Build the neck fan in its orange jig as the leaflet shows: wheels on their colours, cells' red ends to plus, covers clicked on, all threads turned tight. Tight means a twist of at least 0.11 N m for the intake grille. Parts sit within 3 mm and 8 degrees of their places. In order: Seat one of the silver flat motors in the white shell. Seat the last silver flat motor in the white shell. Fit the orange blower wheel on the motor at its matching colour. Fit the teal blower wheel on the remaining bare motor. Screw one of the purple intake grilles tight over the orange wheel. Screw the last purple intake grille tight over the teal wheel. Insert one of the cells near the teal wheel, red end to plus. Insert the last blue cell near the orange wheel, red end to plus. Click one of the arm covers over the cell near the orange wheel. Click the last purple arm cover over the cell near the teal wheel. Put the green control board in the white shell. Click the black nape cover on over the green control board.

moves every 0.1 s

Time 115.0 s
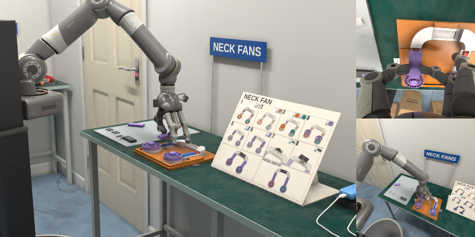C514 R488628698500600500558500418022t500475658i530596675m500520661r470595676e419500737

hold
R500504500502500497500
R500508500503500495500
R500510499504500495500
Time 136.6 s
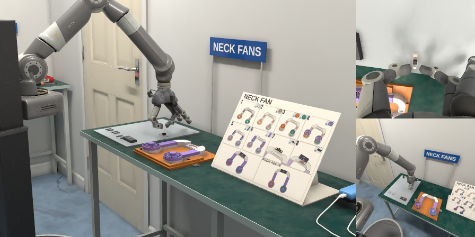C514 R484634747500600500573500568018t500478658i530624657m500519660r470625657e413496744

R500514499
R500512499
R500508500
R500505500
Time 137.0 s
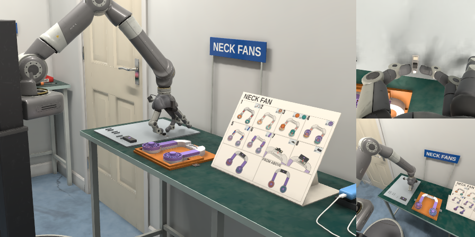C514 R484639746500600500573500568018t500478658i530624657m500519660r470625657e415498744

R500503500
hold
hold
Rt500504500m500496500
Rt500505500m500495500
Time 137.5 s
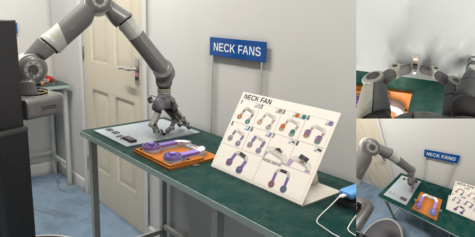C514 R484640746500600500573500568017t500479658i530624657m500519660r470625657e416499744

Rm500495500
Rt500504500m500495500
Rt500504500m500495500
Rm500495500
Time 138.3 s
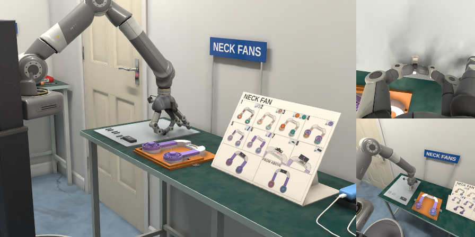C514 R484640746500600500573500568005t500483658i530623658m500511660r470622659e416499744

Rt500505498i500493506m500494497r500494505
Ri500492506m500493497r500492506
Rt500505497i500493505m500492496r500492506
R500499500t500506497i500494504m500491496r500492505
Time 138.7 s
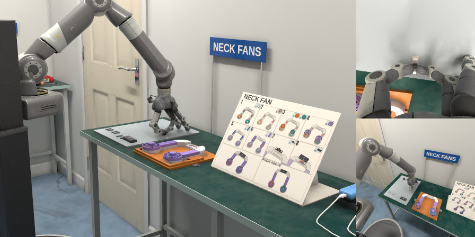C514 R484640746500600500573500568004t500484658i530614666m500512660r470614665e416499744

R500493500i500493505m500490495r500492505
R500485500t500507496i500492505m500489494r500492505
R499477500i500493505r500492504
R500471499500501501500t500508495i500494503m500488493r500492504
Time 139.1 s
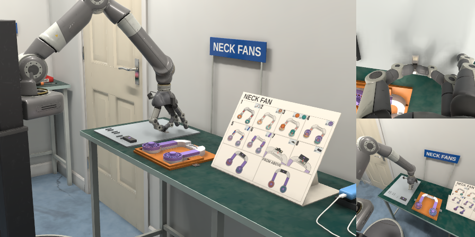C514 R484634746501600500573500568004t500484658i530606671m500511661r470604671e413495743

R502471497500506501500i500495503r500493504
R504476494500512500500r500494503
R507486489500521500500i500496502
R509495484500528500500
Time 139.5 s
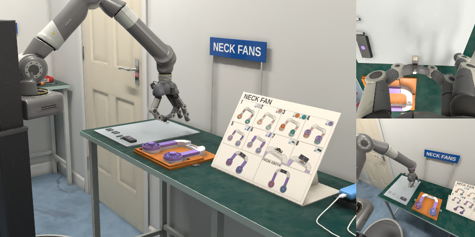C514 R486623744500600500585500553004t500484658i530601674m500511660r470597675e409492742

R511500481500534500500
R512500479500537500500i500497501r500499501
R513500479500537500500
R513500479500537500500
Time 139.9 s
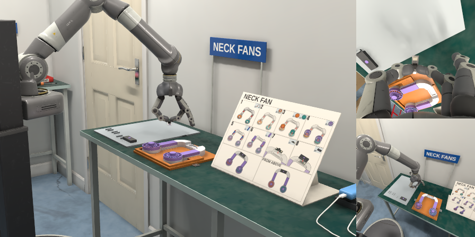C514 R491623735500600500600500501004t500484658i530597676m500511660r470596676e412495745

R513500479500538500500i500498501
R512500479500538500500
R512500479500538499500
R512500479500538499500
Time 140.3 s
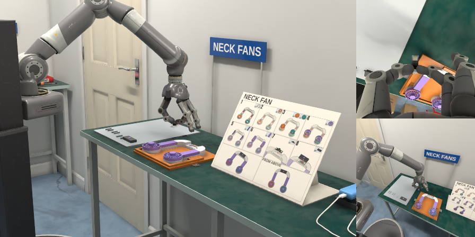C514 R496623725500600500583500444004t500484658i530595676m500511660r470595676e416500747

R512500479500537500500e511516507
R513500478500537500500e512518507
R513500479500538499500
R512500479500538499500
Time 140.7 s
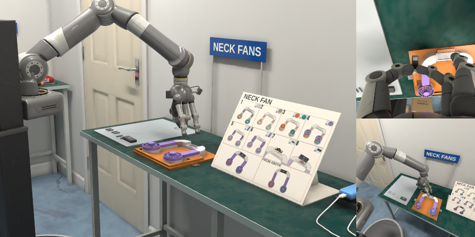C514 R502623716500600500538500407004t500484658i530595676m500511660r470595676e421508749

R512500479500537500500
R512500479500537500500
R513500478500538500500
R512500478500538499500
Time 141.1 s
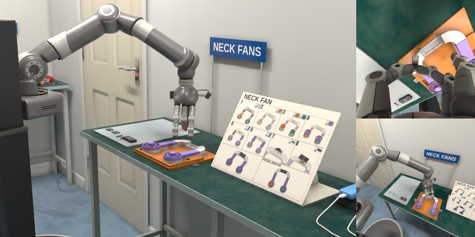C514 R508623706500600500480500402004t500484658i530595676m500511660r470595676e427516749

R512501479500537499500
R511502481500535500500
R510505483500530500500
R508509486500524500500
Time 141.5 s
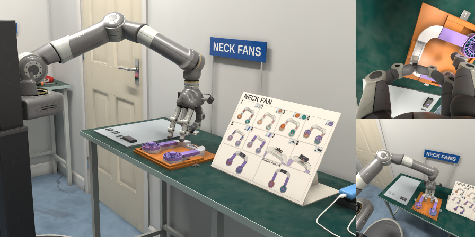C514 R513624698500600500433500426004t500484658i530595676m500511660r470595676e433525747

R506510490500518499500
R504510493500513499500
R502508497500507500500
R501505499
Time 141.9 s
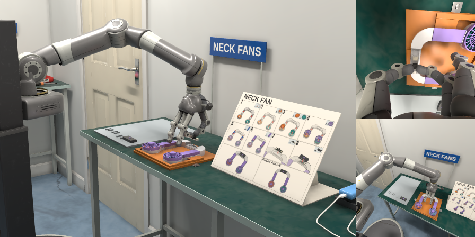C514 R515628694500600501419500442004t500484658i530595676m500511660r470595676e435530746

R500502499
hold
hold
hold
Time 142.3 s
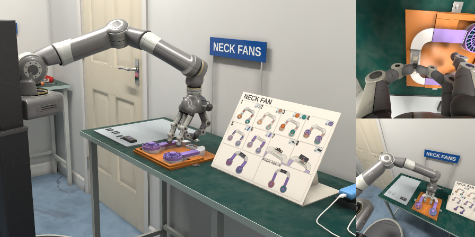C514 R515629694500600500419500442004t500484658i530595676m500511660r470595676e436531746

R500505500497501503500
R499511500495501507500
R501513501494500508500
R501511500494500507500
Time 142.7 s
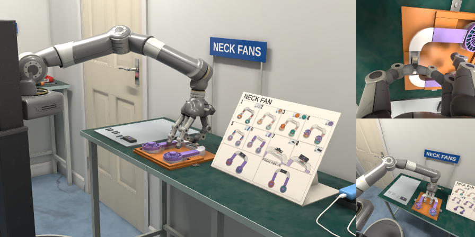C514 R515633694491599493419488443004t500484658i530595676m500511660r470595676e438537746

R500508500496500505500
R501506500498500503500
R501504500
R501502501
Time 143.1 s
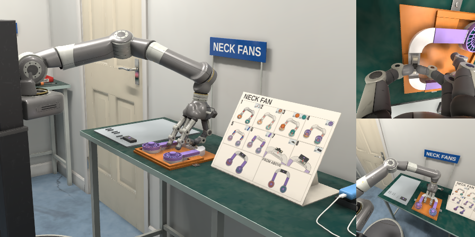C514 R515636694486599490419483443004t500484658i530595676m500511660r470595676e439542745

R500501501501500499500
R500501501502500497500
R500502500504500494500
R498502499506500492500
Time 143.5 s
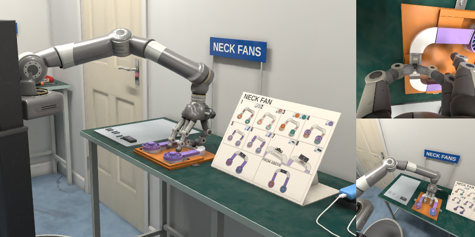C514 R515637694493600495418491443004t500484658i530595676m500511660r470595676e439540745

R497501498506500492500e496488503
R498501499504500494500
R499501500502500497500
hold
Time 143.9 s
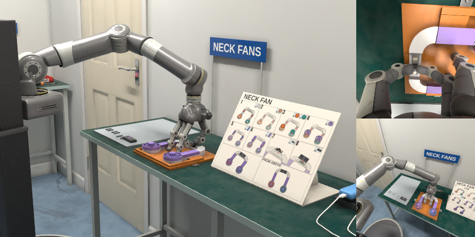C514 R514637694500600500418500442004t500484658i530595676m500511660r470595676e437536746

R500500499
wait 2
Rt500506496m500491495
Rt500502499m500497499
Rt500499500m500501500
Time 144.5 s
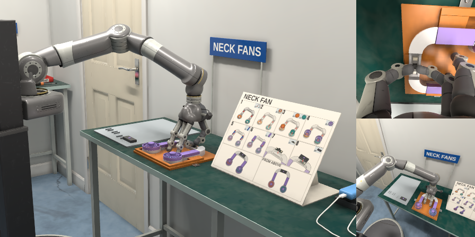C514 R514637694500600500418500442004t500484658i530595676m500511661r470595676e437536746

Rt500498500m500502500
Rt500496500m500504500
Rt500496500i500507497m500506500r500507497
hold
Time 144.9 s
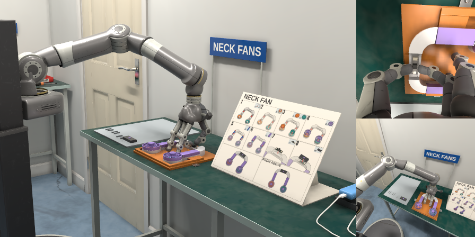C514 R514637694500600500418500442012t500480659i530598675m500516661r470598675e437536746

Ri500511494r500511494
Ri500514491r500514491
Rt500500499i500518488r500515490
Ri500516489r500515489
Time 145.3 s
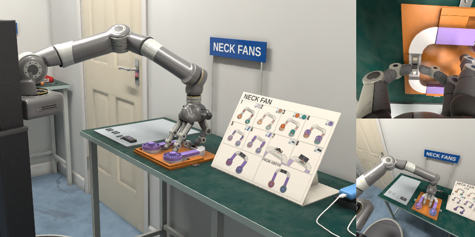C514 R514637694500600500418500442015t500480658i530612667m500518661r470611667e437536746

Ri500512491r500512491
Rr500508493
Ri500503497r500505496
Ri500502498
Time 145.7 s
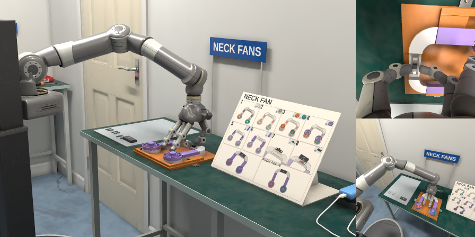C514 R514637694500600500418500442014t500480658i530623659m500518661r470624657e437536746

R500499500
R500494500i500504496
R499486500t500496500i500504496m500504499
R499478500t500490500m500510499
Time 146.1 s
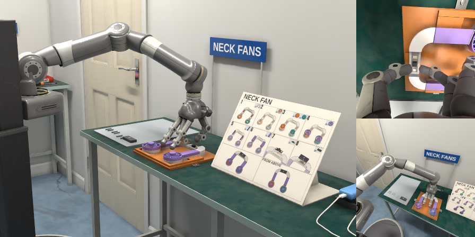C514 R514633694500600500418500443018t500478658i530622659m500519660r470625657e437534746

R498474502m500510500
R490476505
R479480510i500504496
R465488516
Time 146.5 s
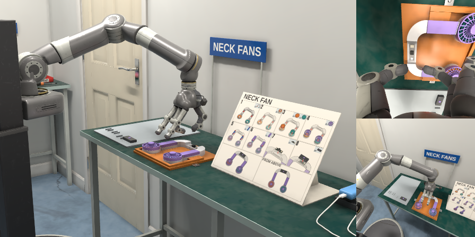C514 R508623697501600500418501443034t500470657i530622659m500528660r470625657e432526750

R454496522
R447500526i500503497
R443500527
R441500527
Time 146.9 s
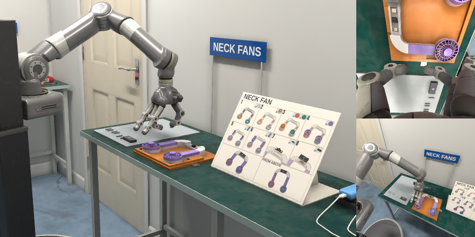C514 R484623708501600500418501443035t500470657i530621660m500528660r470625657e417513764

R442500527500501501500i500503497e458480529
R443501527
R446503525
R452507522
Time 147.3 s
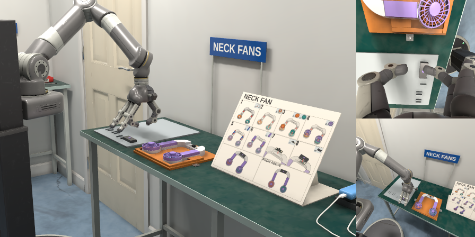C514 R462624718501600500418501443035t500470657i530621661m500528660r470625657e397504774

R461511518i500503497
R471514514
R480514509
R489511505i500503497
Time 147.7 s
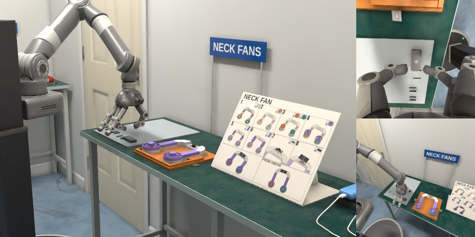C514 R447630725501600500418501443035t500470657i530619662m500528660r470625657e388503779

R496507502
R500504500i500503497
Ri500503497
R500500500i500506494
hold
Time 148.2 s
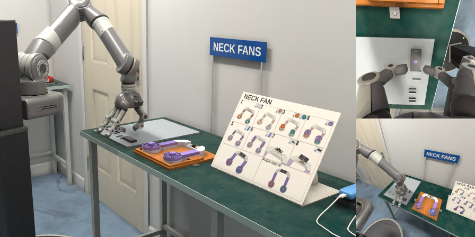C514 R447631725500600500418500443035t500470657i530618663m500528660r470625657e389504780

hold
R500505500499501500500
R499510500
R499513500
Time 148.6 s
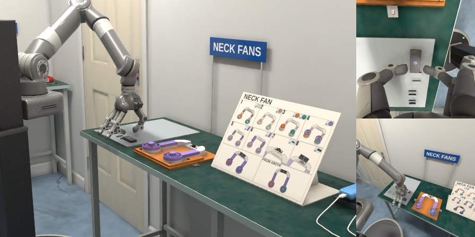C514 R447634725500600499417500444035t500470657i530619662m500528660r470625657e390505781

R500514499
R500512500
R500509500
R500505500
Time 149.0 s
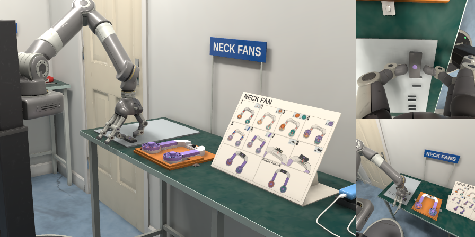C514 R447639725500600499417500444035t500470657i530619662m500528660r470625657e393508781

R500503500
hold
hold
Rt500504501m500496500
Rt500505501m500495500
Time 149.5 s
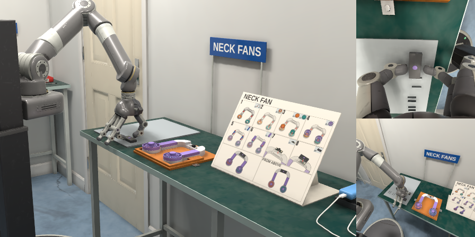C514 R447640725500600499417500444034t500470658i530619662m500528660r470625657e393509782

Rt500505500m500495500
Rt500504500m500495500
Rm500495500
Rt500503500m500495500
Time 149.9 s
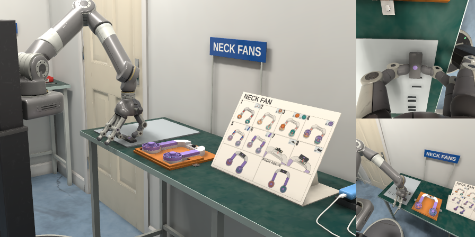C514 R447640725500600499417500444023t500475658i530619662m500521660r470625657e393509782

Rt500498500m500499500
Rt500502498i500505496m500495497r500499501
Rt500504497i500501499m500491495r500495504
Rt500505497i500498501m500491496r500493506
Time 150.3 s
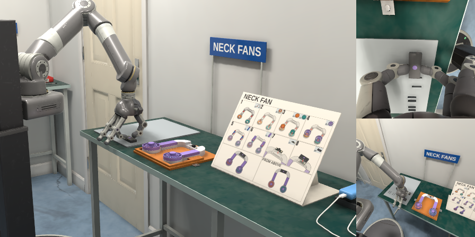C514 R447640725500600499417500444022t500475658i530620661m500520660r470623658e393509782

Rt500506497i500496503r500492506
Ri500497502m500490496r500492506
Rt500507497i500499500m500489495r500492506
Ri500499500m500488495r500492505
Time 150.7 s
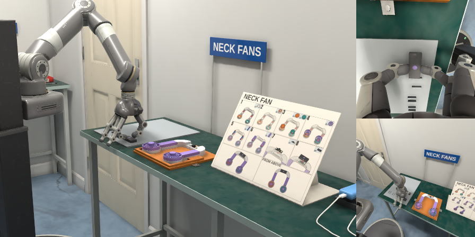C514 R447640725500600499417500444022t500475658i530609669m500520660r470612667e393509782

Rt500508496i500501499m500487494r500492505
R500499500t500509496i500502498r500493504
R500493500i500503498m500486493r500492505
R500485500i500503498r500492504
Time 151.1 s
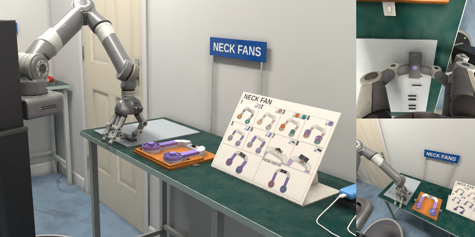C514 R447638725500600500417500444022t500475658i530605672m500520660r470605671e393508781

R499477500
R502471499i500502498r500495502
R509472496t500510495r500496502
R519477491
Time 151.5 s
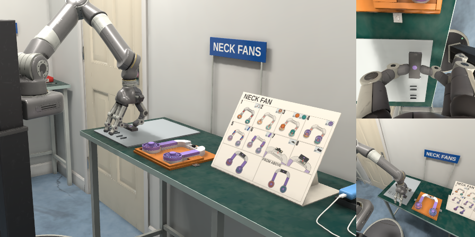C514 R449626724500600500417500444022t500475659i530603673m500520660r470597675e387502779

R534486484
R546495478
R554500475
R558500474501499500500
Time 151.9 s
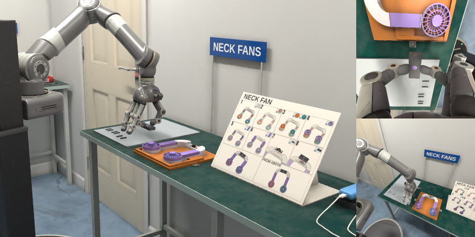C514 R470623714499600500417499444022t500475659i530602674m500520660r470595676e402506773

R559500473
R559500472500499499500
R558501473
R555502475
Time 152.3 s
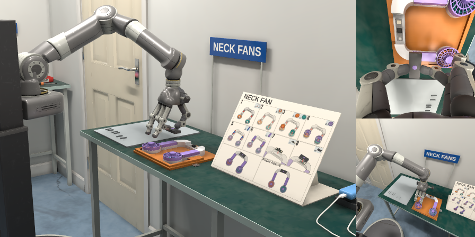C514 R496623702499600500418499443022t500475659i530602674m500520660r470595676e422517760

R549504478
R541507481
R530509487
R520509491500499498500
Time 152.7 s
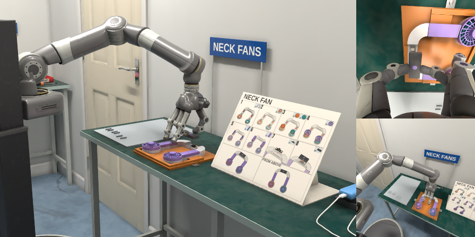C514 R512627694499600500418499443022t500475659i530602674m500520660r470595676e434527747

R511507496
R504506499
hold
hold
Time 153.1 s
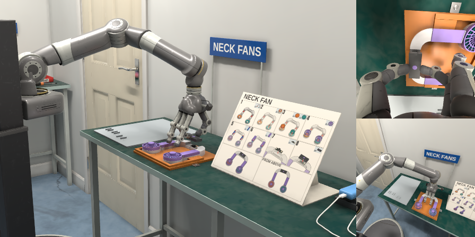C514 R514629694500600500419500442022t500475659i530602674m500520660r470595676e435530746

hold
R500502501502501501500
R500506501504501502500
R500509500505500503500
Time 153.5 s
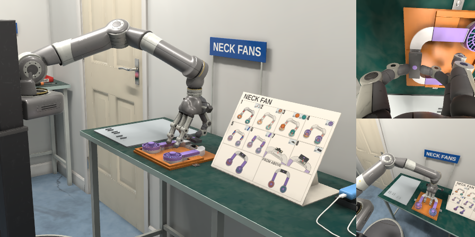C514 R514630694498600503418500443022t500475659i530602674m500520660r470595676e436531744

R500509500505500503500
R500508500
R500505500
R500503499
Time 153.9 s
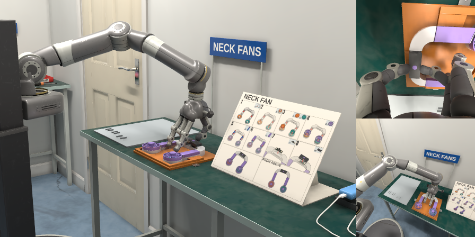C514 R514633694496600507418501443022t500475659i530602674m500520660r470595676e438533740

hold
R501501499
R501501500499500499500
R500502500497500497500e497502512
